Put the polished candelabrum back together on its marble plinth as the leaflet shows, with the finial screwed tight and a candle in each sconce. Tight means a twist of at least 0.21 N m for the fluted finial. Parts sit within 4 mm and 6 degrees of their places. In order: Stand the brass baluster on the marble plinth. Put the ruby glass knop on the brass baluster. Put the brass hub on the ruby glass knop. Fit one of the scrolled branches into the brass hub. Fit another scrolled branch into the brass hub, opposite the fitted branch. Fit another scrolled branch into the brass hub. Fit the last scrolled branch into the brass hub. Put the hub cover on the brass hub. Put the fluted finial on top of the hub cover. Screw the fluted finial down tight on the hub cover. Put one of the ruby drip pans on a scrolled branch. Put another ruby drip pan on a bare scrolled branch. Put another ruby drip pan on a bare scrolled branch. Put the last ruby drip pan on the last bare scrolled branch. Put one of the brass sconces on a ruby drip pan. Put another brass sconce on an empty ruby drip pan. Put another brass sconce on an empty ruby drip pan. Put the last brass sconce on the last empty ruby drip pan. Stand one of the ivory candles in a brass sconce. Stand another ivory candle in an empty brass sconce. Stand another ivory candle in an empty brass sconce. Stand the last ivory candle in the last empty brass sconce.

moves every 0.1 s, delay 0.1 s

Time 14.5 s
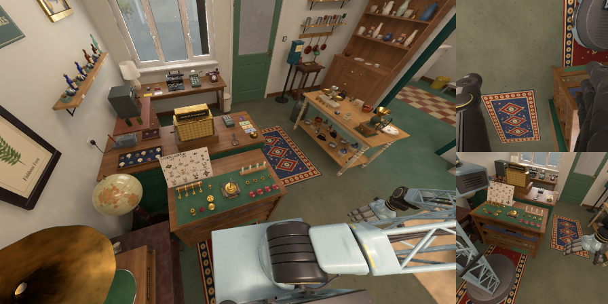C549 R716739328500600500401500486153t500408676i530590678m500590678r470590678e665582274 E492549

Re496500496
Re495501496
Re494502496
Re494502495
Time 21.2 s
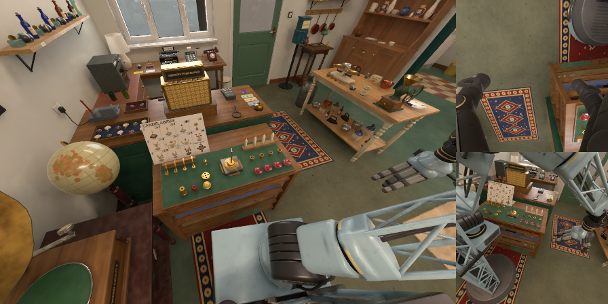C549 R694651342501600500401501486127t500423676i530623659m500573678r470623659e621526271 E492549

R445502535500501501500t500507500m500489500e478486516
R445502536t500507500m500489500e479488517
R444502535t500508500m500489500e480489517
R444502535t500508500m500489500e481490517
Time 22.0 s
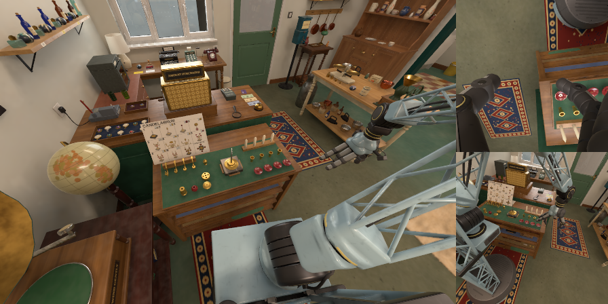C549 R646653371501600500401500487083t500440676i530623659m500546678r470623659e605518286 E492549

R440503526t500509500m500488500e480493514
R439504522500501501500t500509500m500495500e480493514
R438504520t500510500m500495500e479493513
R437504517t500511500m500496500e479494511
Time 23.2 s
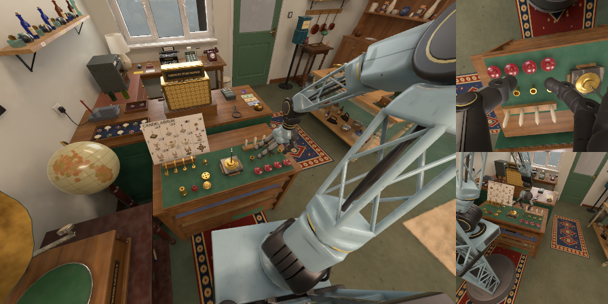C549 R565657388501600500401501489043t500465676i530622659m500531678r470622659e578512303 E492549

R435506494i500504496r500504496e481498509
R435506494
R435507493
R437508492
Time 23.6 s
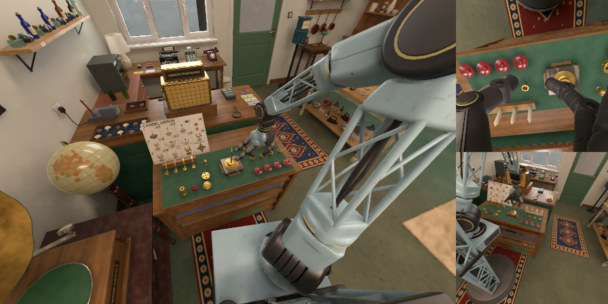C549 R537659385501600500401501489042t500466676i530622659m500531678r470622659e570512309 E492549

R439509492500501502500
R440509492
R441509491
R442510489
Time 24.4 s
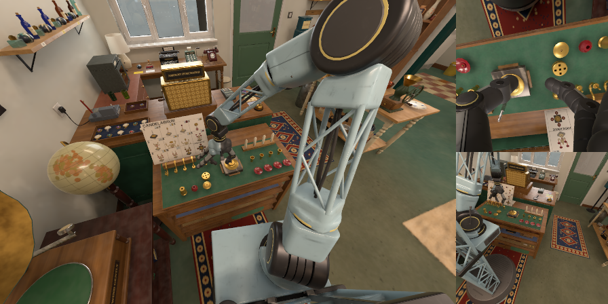C549 R486667376500600499400500490042t500466676i530622659m500531678r470622659e550518328 E492549

R445516484e468511519
R446518483500500501500e466513518
R445520482e463515516
R444521482500500501500e460516515
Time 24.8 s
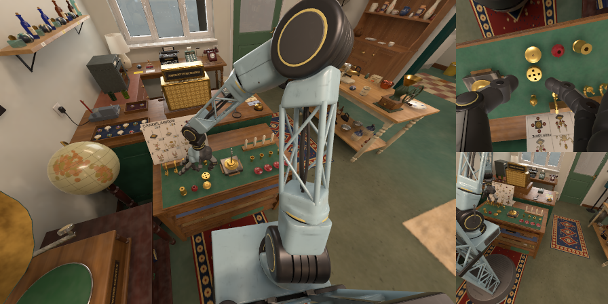C549 R463674370501600500400501491042t500466676i530622659m500531678r470622659e535525338 E492549

R444524482501501501500e457518515
R445528482
R452536484500501501500
R462541489500502501500
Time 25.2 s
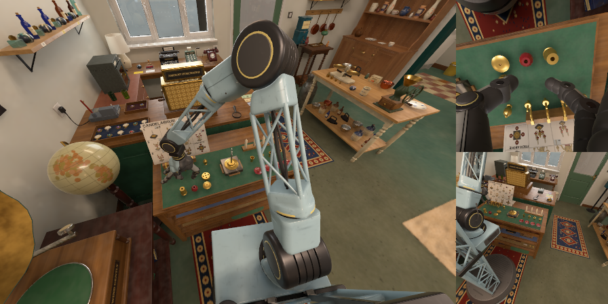C549 R439685362501600500400501493042t500466676i530622659m500531678r470622659e515535345 E492549

R479537494
R492528498
R499515500
R501506500
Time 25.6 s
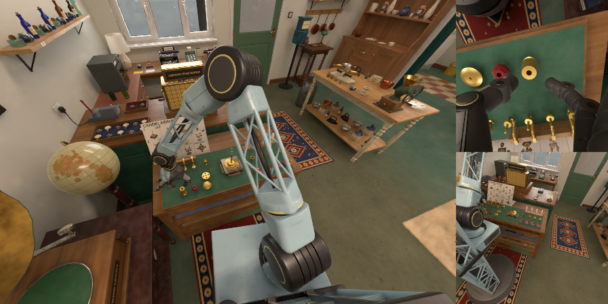C549 R431699360501600499400501494042t500466676i530622659m500531678r470622659e505543349 E492549

hold
hold
R502505501
R503511500
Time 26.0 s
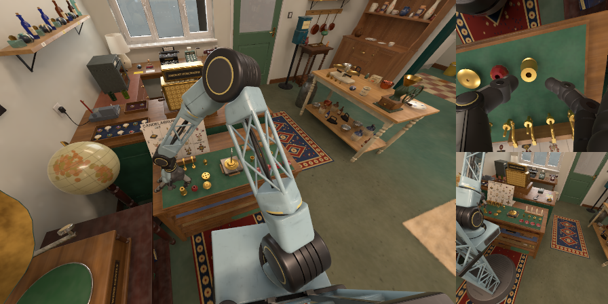C549 R431699359500600500400500494042t500466676i530622659m500531678r470622659e505543349 E492549

R503518500
R503521500t500501500i500503497m500499500r500503497
R502519500i500502498m500497500r500502498
R501514500t500506499i500500499m500490498r500500499
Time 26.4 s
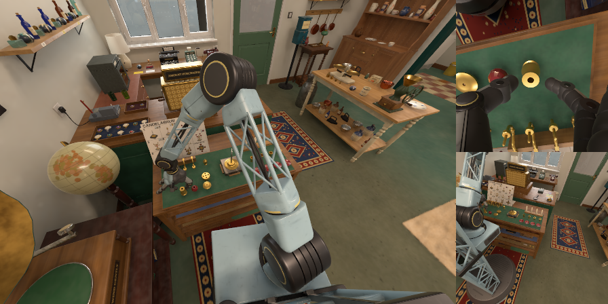C549 R433707359500600499400500494041t500467676i530622660m500531678r470622660e501547351 E492549

R500508500t500502500i500503497m500499500r500503497
Rt500505499i500503497m500494498r500503497
Rt500499501i500505496m500504501r500505496
Rt500500501i500506495m500501501r500506495
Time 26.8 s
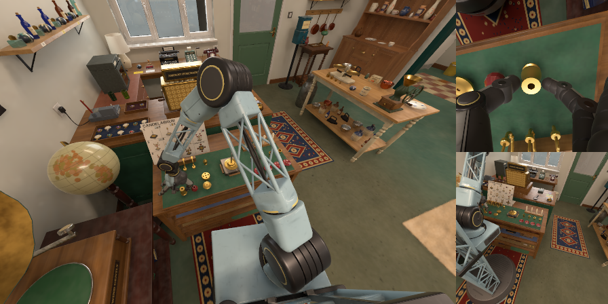C549 R433709359500600500400500494031t500470675i530619662m500525677r470619662e500548351 E492549

Rt500503501m500498502
Rt500507500
Rt500505500i500501499m500495500r500501499
Rt500505500m500494500
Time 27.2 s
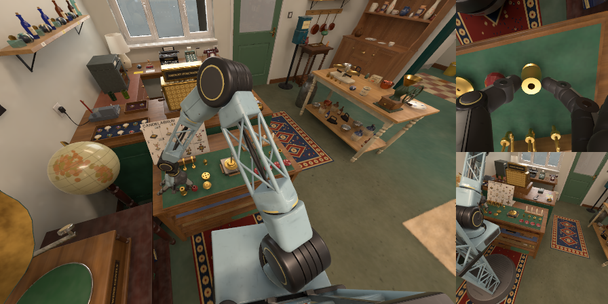C549 R433709359500600500400500494027t500474676i530625657m500524679r470625657e500547351 E492549

Rt500501500m500497499
Rt500506498i500498502m500491497r500498502
Rt500511496i500494505m500483493r500494505
R500500500t500514494i500493506m500479491r500493506
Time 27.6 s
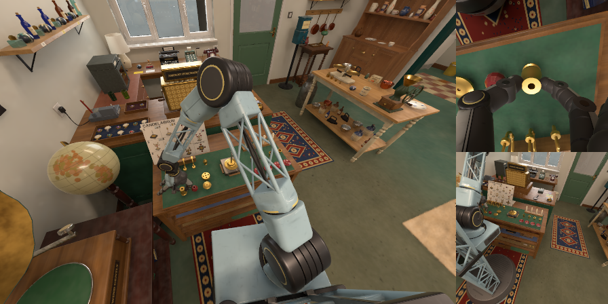C549 R433709359500600500400500494022t500475676i530622659m500520678r470622659e500548351 E492549

R500496500i500492506r500492506
R500490500t500514495i500492506m500479492r500492506
R500482500i500492506r500492506
R500477500i500492505r500492505
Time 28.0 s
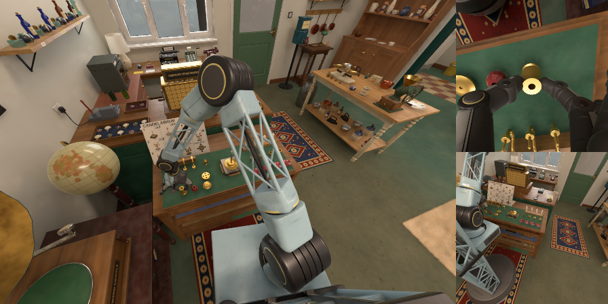C549 R433705359500600500400500494021t500477675i530613667m500520678r470613667e502545350 E492549

R500479500i500492505m500478491r500492505e514488494
R501486500i500492505r500492505e511492496
R501493500i500492505r500492505e507495498
hold
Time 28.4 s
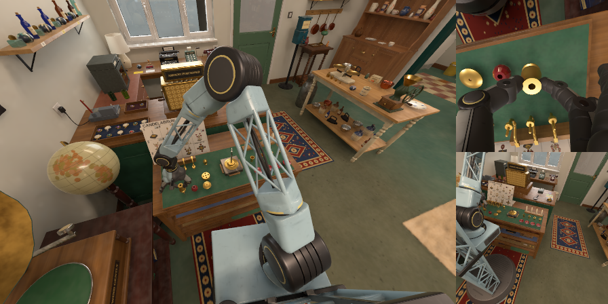C549 R433698359500600500400500494021t500477675i530603673m500520678r470603673e506541348 E492549

hold
hold
hold
R500500500
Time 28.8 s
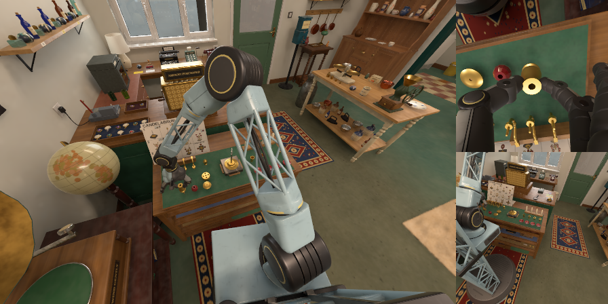C549 R433698359500600500400500494021t500477675i530599675m500520678r470599675e506542348 E492549

hold
R500501501
hold
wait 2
R506496503
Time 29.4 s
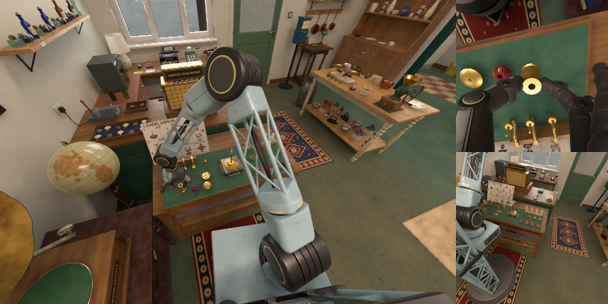C549 R433699360500600500400500494021t500477675i530599675m500520678r470599675e506542348 E492549

R513492509
R524486517
R532481523
R538477528
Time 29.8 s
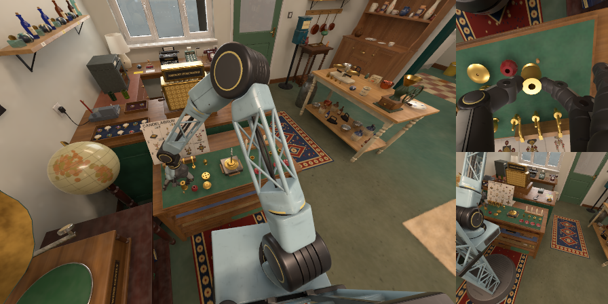C549 R440694365500600500400500494021t500477675i530599675m500520678r470599675e516538348 E492549

R541475530500500501500
R543475532
R544475531
R543475531e542488492
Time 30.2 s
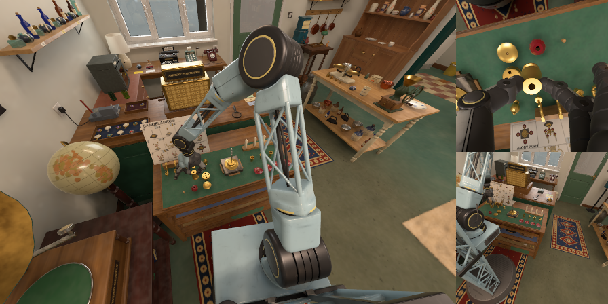C549 R457684378499600500400499494021t500477675i530599675m500520678r470599675e533531346 E492549

R542475531
R543475532
R543475531500500500500
R542475531
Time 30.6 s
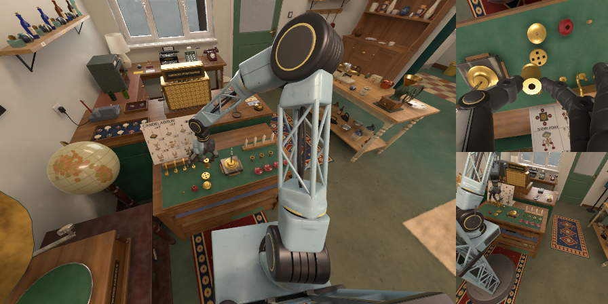C549 R475673391498600500400498494021t500477675i530599675m500520678r470599675e549527342 E492549

R543475532
R542475532
R542476531500501500500
R541480529e526499493
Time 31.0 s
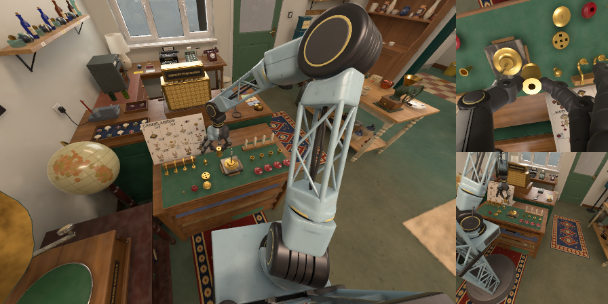C549 R493662404498600500400498494021t500477675i530599675m500520678r470599675e561524337 E492549

R537484527500500500500e523501496
R527494520
R515502512
R506505505
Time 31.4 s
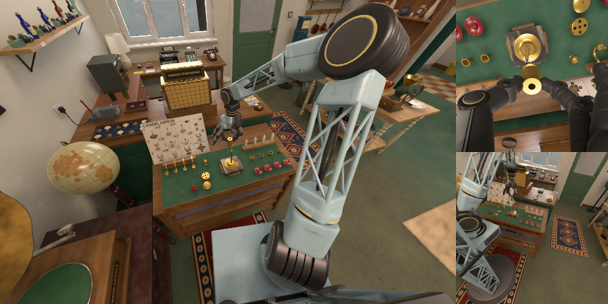C549 R507657414497600500400497494021t500477675i530599675m500520678r470599675e568526338 E492549

hold
hold
hold
hold
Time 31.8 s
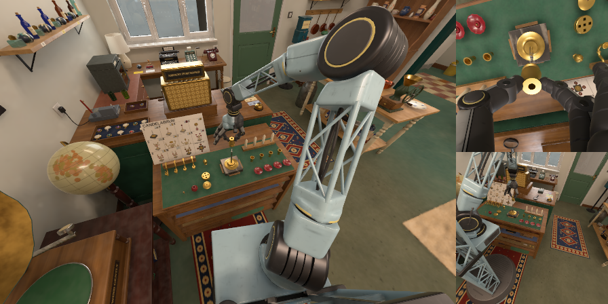C549 R508658415498600500400498494021t500477675i530599675m500520678r470599675e568526338 E492549

hold
R500500497
R500501495
R500502494
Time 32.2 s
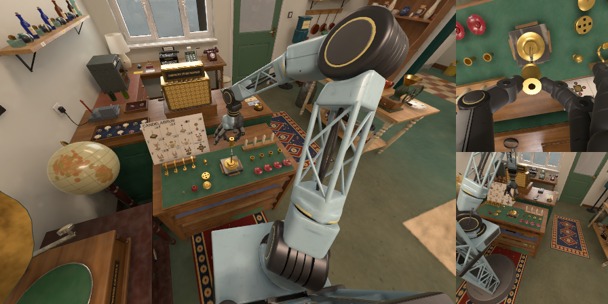C549 R508658414498600500400498494021t500477675i530599675m500520678r470599675e568526337 E492549

R500502494
R500502494
R500502495
R500503495
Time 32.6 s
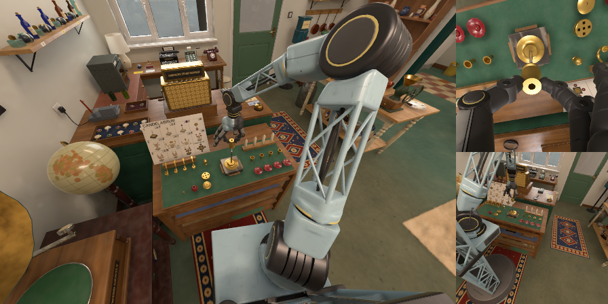C549 R508659412498600500400498494021t500477675i530599675m500520678r470599675e568525336 E492549

R500503496
R500504497
R500505498
R500506499
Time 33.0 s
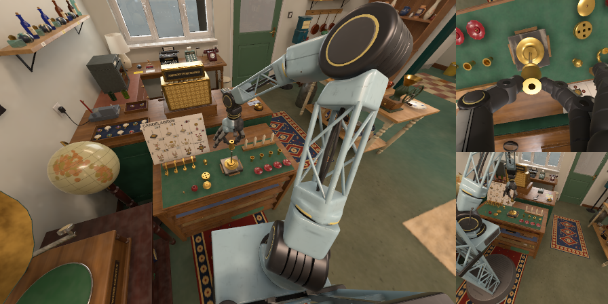C549 R508660410498600500400498494021t500477675i530599675m500520678r470599675e567525336 E492549

R500505500
R500503500
hold
hold
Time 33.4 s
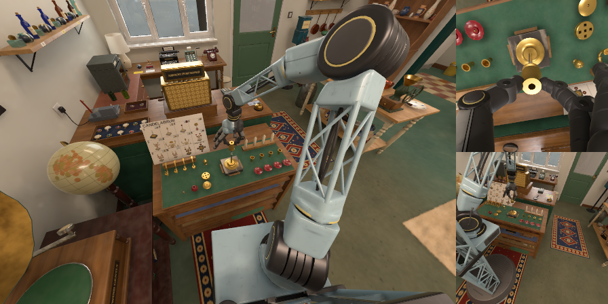C549 R508662410498600500400498494021t500477675i530599675m500520678r470599675e567525337 E492549

R500505500
R500511500
R500519500
R501523500
R500526500
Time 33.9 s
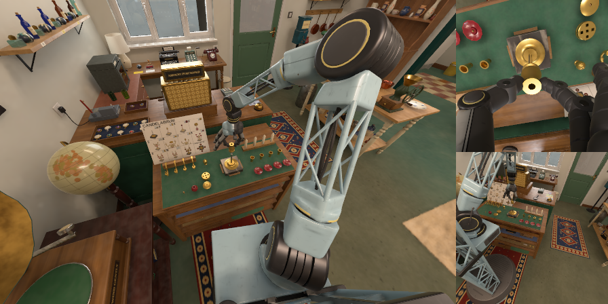C549 R508668411498600500400498494021t500477675i530599675m500520678r470599675e567528341 E492549

R500526500
R500527500
R500527499
R501527499
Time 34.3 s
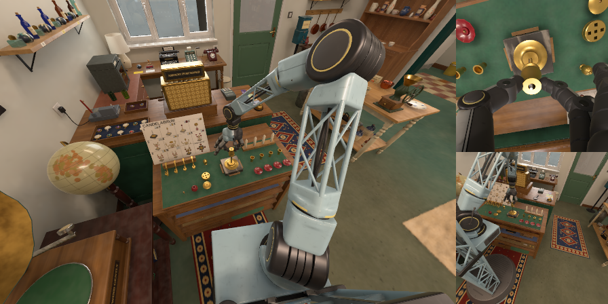C549 R508679411498600500400498494021t500477675i530599675m500520678r470599675e566533348 E492549

R500526499
R500525500
R500523500
R500518500
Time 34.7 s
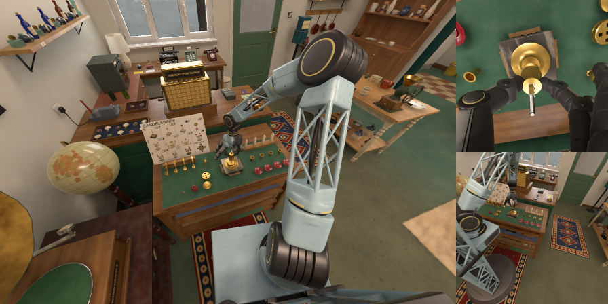C549 R508690410498600500400498494021t500477675i530599675m500520678r470599675e564538354 E492549

R500513500
R500511500
R500509500e502503503
hold
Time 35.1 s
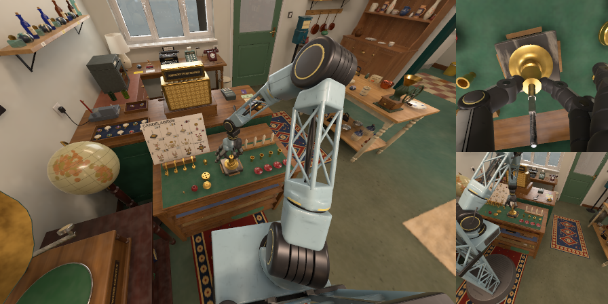C549 R508696410498600500400498494021t500476675i530599675m500520678r470599675e563541357 E492549

R500501500
hold
hold
Rt500510497m500483493
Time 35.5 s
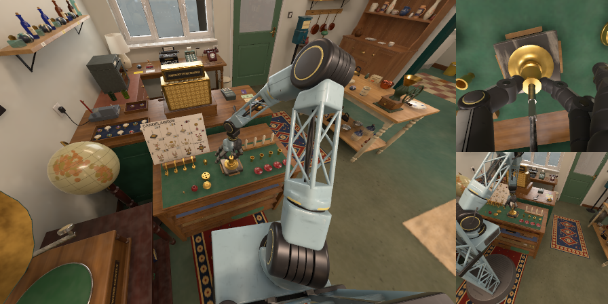C549 R508697411498600500400498494021t500476675i530599675m500520678r470599675e563541357 E492549

Rt500503499m500494498
Rt500499500m500501500
hold
Rm500501500
Rt500499500
Rt500497500m500503500
Rt500493500i500508495m500508500r500508495
Rt500491500i500514491m500509500r500514491
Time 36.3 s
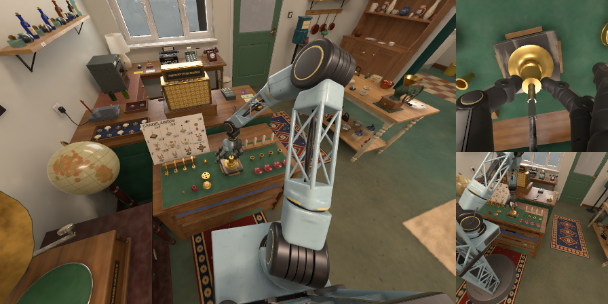C549 R508697411498600500400498494030t500472676i530601674m500525678r470601674e563541357 E492549

Rt500494500i500519487r500519487
Rt500498500i500515489m500503500r500515489
R500499500t500499500i500511491r500511491
R500492500t500496500i500507495m500504500r500507495
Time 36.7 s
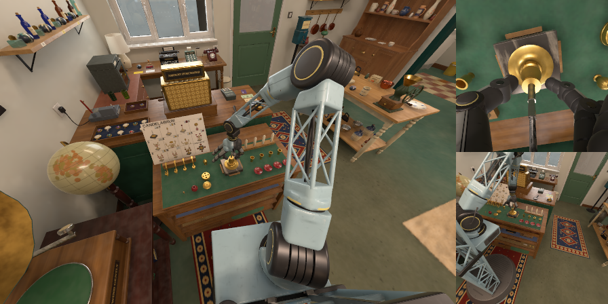C549 R508696410498600500400498494042t500466676i530620661m500531678r470620661e563541357 E492549

R498484498500501500500t500494500m500506500
R485483488500503500500
R471489478500506500500
R459499470500507500500i500501499r500501499
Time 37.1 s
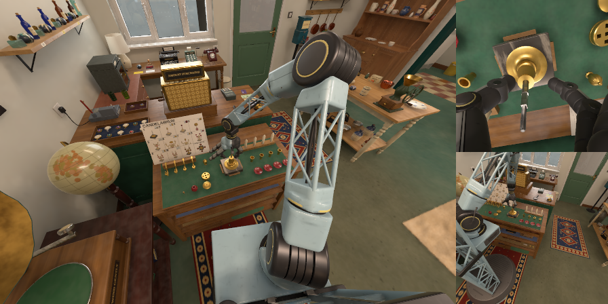C549 R502690406498600500400498499053t500461676i530623658m500537678r470624658e559536352 E492549

R455507466500508499500
R454512464500509499500
R453512464500509500500
R454512463499509500500e461499495
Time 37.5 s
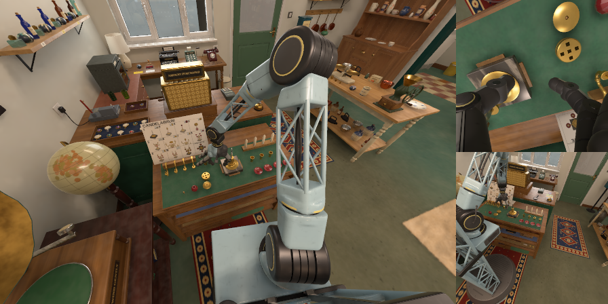C549 R482694391499600501401499512054t500460676i530623658m500537678r470623658e542534350 E492549

R454512464500509500500e461501495
R453513464500508499500e459502494
R453513465500508499500e457503492
R455514466499508500500e458504491
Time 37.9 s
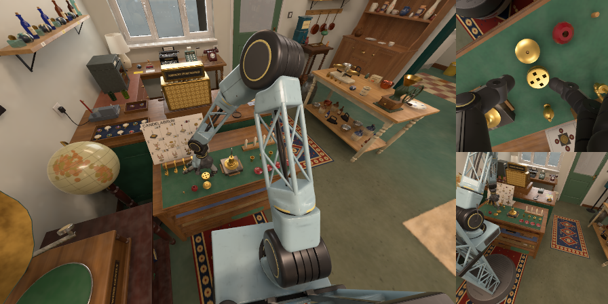C549 R462698376500600501403500524054t500460676i530623658m500537678r470623658e523535348 E492549

R460516469499508500500e461506492
R472517478500505500500e470507496
R484516487500503501500
R494509495500501501500
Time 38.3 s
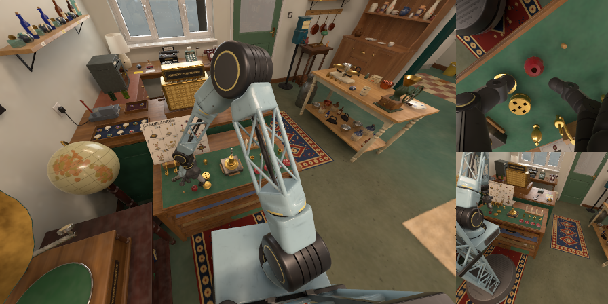C549 R450705366500600500406500533054t500460676i530623658m500537678r470623658e509539347 E492549

hold
R499501500
hold
R500502500
R500506499
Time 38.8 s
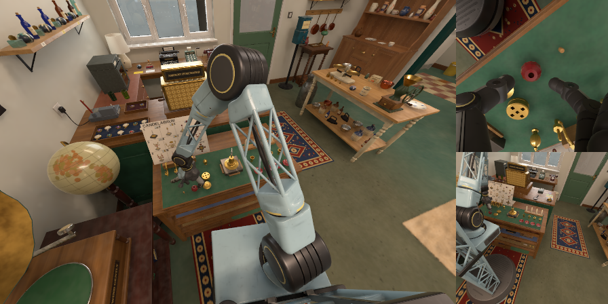C549 R449706366500600500406500533054t500460676i530623658m500537678r470623658e508540347 E492549

R500511498
R500518498
R500522499t500501500m500498500
R500520499t500502500i500501499m500496499r500501499
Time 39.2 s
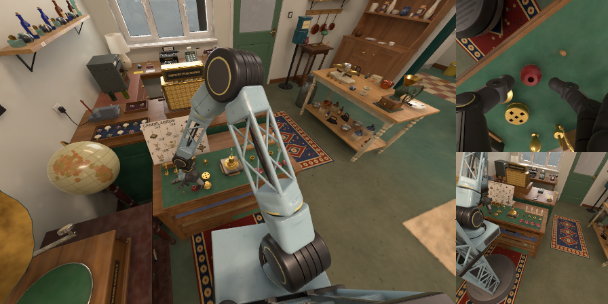C549 R449711365500600500406500533054t500460676i530623658m500537678r470623658e504544349 E492549

R500515499t500507499i500498501m500489498r500498501
R501508500t500501500i500502498m500498500r500502498
Ri500504496m500503500r500504496
R500501500i500505496m500505501r500505496
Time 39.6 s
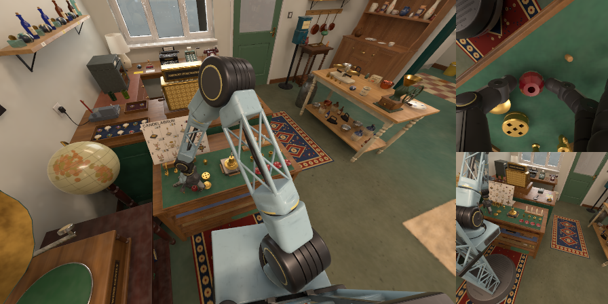C549 R449716365500600500406500533044t500464675i530620661m500531677r470620661e501546350 E492549

Rt500501500m500499500
Rt500504500i500503497m500496500r500503497
hold
Rt500504500m500496500
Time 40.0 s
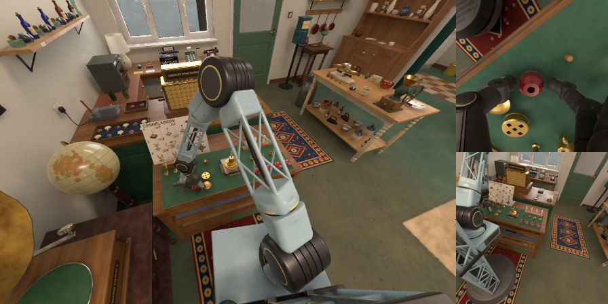C549 R449716365500600500406500533044t500465676i530624658m500532678r470624658e501546350 E492549

Rt500504500m500496500
Rt500501500m500496500
Rt500504499i500498502m500494498r500498502
Rt500510498i500493506m500486496r500493506
R500500500t500514496i500493506m500479493r500493506
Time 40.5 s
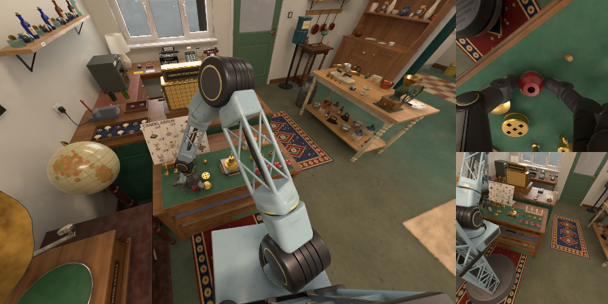C549 R449716365500600500406500533038t500467676i530622659m500528677r470622659e501546350 E492549

R500496500t500514496i500492506r500492506
R500490500t500515495i500492506m500479493r500492506
R501483500i500492506r500492506
R501479500t500515496i500492505r500492505
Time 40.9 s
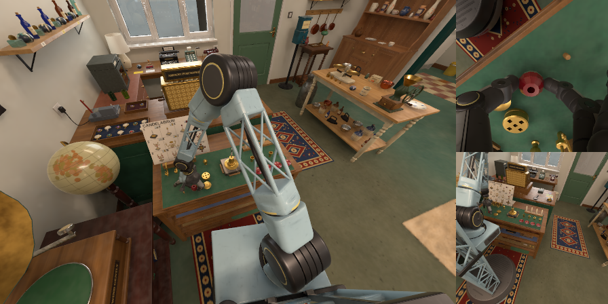C549 R449712365500600500405500533036t500468675i530612667m500528677r470612667e504543348 E492549

R501481500i500492505r500492505
R499487500i500492505r500492505
R500494500i500492505r500492505
Ri500493504r500493504
